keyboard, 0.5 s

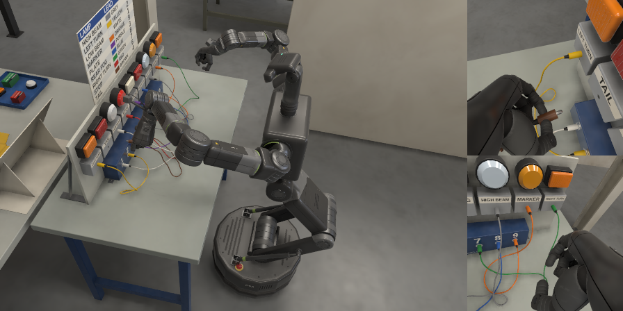R -76 1020 1508, -26 94 -22, -64 0 77, 11, tips 18 29 106, 18 66 107, 7 44 74, -10 40 66, -21 39 60. L -320 1080 1042, -43 86 29, 5 -30 95, 1, tips 18 -35 106, 19 -57 108, 6 -45 63, -10 -43 56, -22 -42 51. Base. Camera 1299, 6 73 68, 100 -8 0

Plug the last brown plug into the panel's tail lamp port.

L> a25 f28 s11 i1 e6 x1 thumb -1 3 3 index 0 -2 1 middle 0 0 -1
